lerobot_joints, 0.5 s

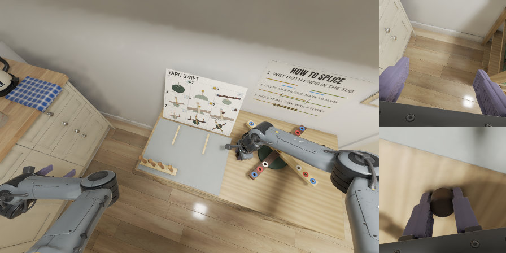R joints 62 35 -105 73 -53 -12 -153, 465 -264 18, 0 0 -100, 99 17 0, 31. L joints 39 0 94 91 55 -94 19, 338 598 127, 67 -1 -74, -16 -98 -13, 94. Torso joints 716. Camera 221 2 888, 43 1 -90, 3 -100 0
{"right_j1.pos": 62.3, "right_j2.pos": 35.3, "right_j3.pos": -105.5, "right_j4.pos": 72.7, "right_j5.pos": -53.2, "right_j6.pos": -12.4, "right_j7.pos": -153.0, "right_grip.pos": 33, "left_j1.pos": 38.8, "left_j2.pos": -0.1, "left_j3.pos": 93.8, "left_j4.pos": 91.5, "left_j5.pos": 55.3, "left_j6.pos": -93.9, "left_j7.pos": 19.1, "left_grip.pos": 100, "t1.pos": 716.4}

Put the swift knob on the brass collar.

{"right_j1.pos": 69.0, "right_j2.pos": 45.7, "right_j3.pos": -103.8, "right_j4.pos": 81.3, "right_j5.pos": -59.2, "right_j6.pos": -10.2, "right_j7.pos": -153.7, "right_grip.pos": 0, "left_j1.pos": 38.9, "left_j2.pos": -0.1, "left_j3.pos": 93.8, "left_j4.pos": 91.5, "left_j5.pos": 55.3, "left_j6.pos": -93.9, "left_j7.pos": 19.1, "left_grip.pos": 100, "t1.pos": 716.4}
